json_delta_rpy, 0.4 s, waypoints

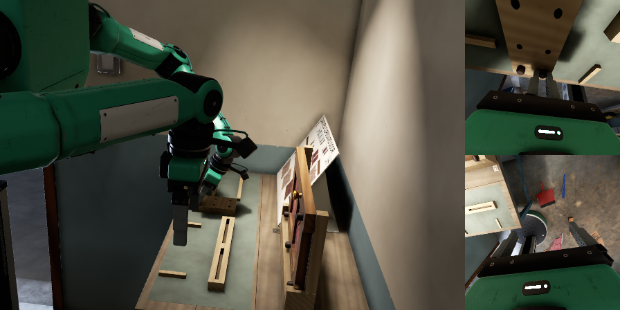R 480 -299 1138, 0 0 -100, 0 -100 0, 110. L 413 379 841, -42 0 -91, 0 -100 0, 15. Base. Camera 585 -981 1519, -5 93 -35, 99 8 7

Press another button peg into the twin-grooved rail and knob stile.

{"right": {"position": {"x": 0.0, "y": 0.2, "z": 0.1}}, "left": {"position": {"x": 7.7, "y": -11.0, "z": 47.1}, "rotation": {"roll": 0.4, "pitch": -4.1, "yaw": 0.0}, "grip": 0.00}, "base": {"forward": 0.2, "left": 0.0, "turn_left": 0.0}}
